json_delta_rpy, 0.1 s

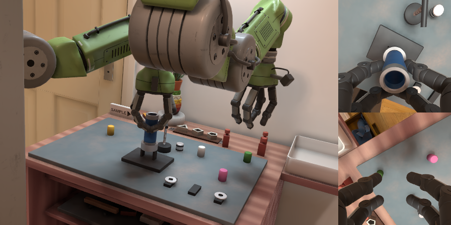R 575 -222 149, 0 0 -100, -89 45 0, 33, tips 18 -25 147, 18 25 147, -18 25 147, -18 -25 147. L 445 -8 114, 1 0 -100, 41 -91 0, 23, tips 20 19 145, 18 -20 146, -18 -6 141, -18 4 141. Base. Camera -316 -377 429, 87 37 -31, 42 -90 10

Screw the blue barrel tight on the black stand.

{"right": {"grip": 0.26}, "left": {"position": {"x": 0.2, "y": 0.4, "z": -0.1}, "grip": 0.00, "index": {"index_x": 1.0, "index_y": 0.0, "index_z": -1.0}}}
